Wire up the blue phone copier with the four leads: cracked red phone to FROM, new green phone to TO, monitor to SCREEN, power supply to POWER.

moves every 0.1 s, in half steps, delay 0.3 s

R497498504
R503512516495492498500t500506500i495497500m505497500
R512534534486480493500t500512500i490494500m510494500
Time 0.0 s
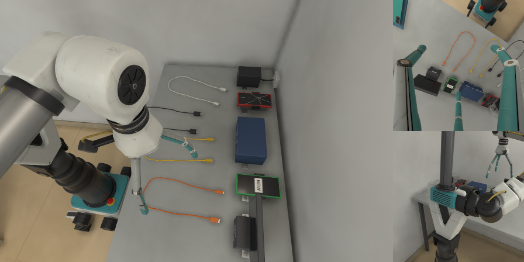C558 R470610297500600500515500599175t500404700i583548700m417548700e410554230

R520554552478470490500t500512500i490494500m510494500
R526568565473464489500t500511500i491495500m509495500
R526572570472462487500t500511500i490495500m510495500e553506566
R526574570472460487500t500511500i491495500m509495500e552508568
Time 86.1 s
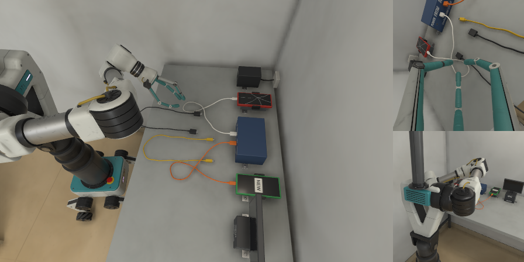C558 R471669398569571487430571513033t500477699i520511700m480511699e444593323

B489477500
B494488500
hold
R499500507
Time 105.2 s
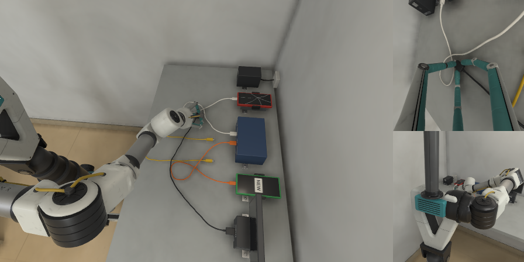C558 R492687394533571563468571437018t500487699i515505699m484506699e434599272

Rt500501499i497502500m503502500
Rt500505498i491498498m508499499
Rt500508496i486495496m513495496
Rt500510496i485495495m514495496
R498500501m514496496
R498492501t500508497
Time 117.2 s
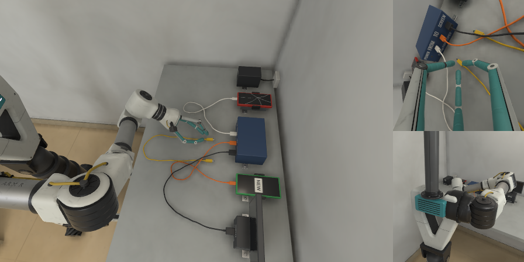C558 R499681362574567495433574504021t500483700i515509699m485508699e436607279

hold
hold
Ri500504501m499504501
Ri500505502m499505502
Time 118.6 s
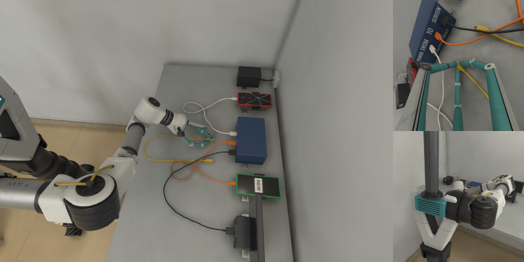C558 R504688363574567496433574503008t500490699i510502699m490503698e436612280

R497482499
R497472499m513496496
R498464501t500505499i487495496
R496462502t500504499i487494495m514495495
R497466504
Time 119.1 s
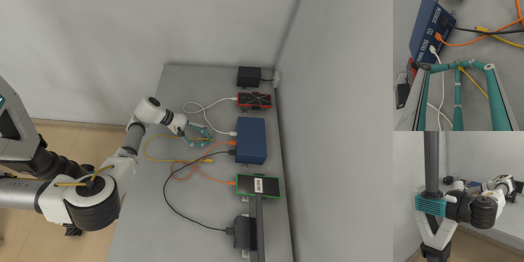C558 R504687362574567496433574503005t500494697i509503699m490503698e436611279

R497472504i486495495
hold
R498490501
Rm514496495
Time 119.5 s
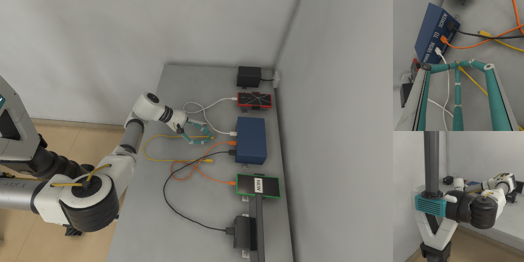C558 R504682362574567496433574503005t500494698i509503699m490503699e436608279

hold
hold
R520474537500502496500t500503499i486496494e503488540
R541456569499506494500
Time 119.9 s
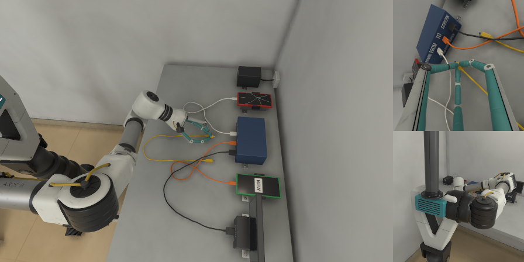C558 R504680362574567496433574503005t500494698i509503699m490503699e436607278

R561454588499510489500
R570472582499510489500i486497495m513496495
R568500556499510489500
R564520528
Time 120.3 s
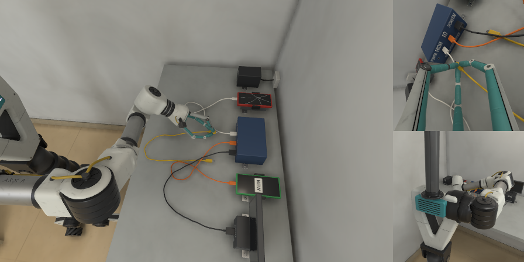C558 R508676368575566495435576504005t500494698i509503699m490504699e436606283

R557522509m514497495
R548514499
R532506498501500497500
Rt500502500
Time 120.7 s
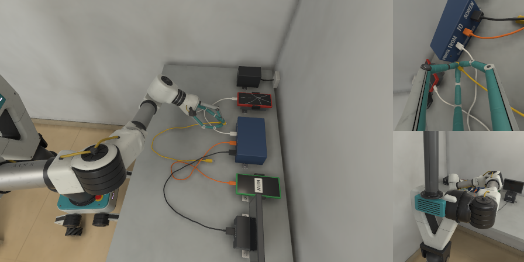C558 R517676376577562490438578507005t500494698i509503699m490504699e436608297

hold
hold
hold
hold
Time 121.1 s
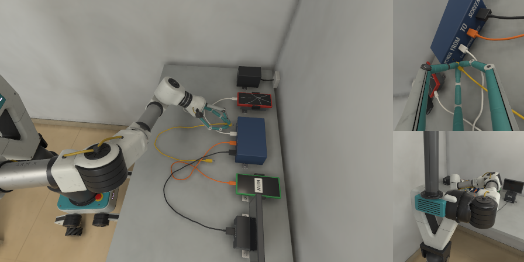C558 R524678375578561490439579508005t500494698i509503699m490504699e436610299

hold
Ri485497495
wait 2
R503498501t500503499i483496493m517495493
R506498499500498500500m518495493
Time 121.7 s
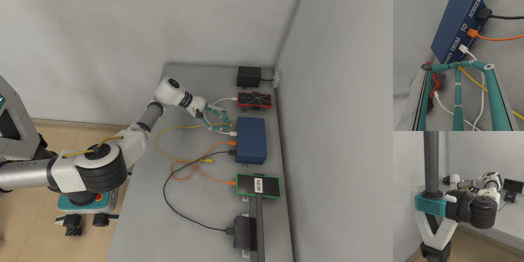C558 R524678375578561490439579508005t500494698i509503699m490504699e436610299

R509498500m517496494
R509498500i483496494
R507498501
R507498501
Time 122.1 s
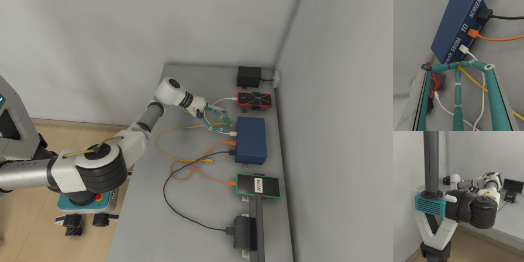C558 R525678375578561490439579507004t500494698i509503699m491504698e436610299

R509498500
R511498499i483497494
R515498499
R515496499
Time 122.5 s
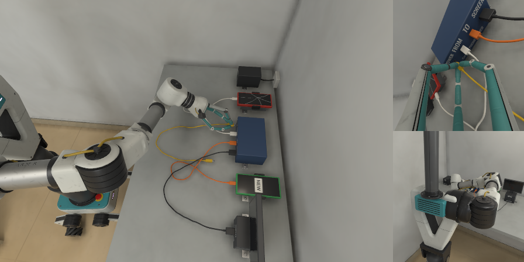C558 R526678375578561491439579507005t500494698i509503699m491504699e436610299

hold
R511498499i483495494
hold
hold
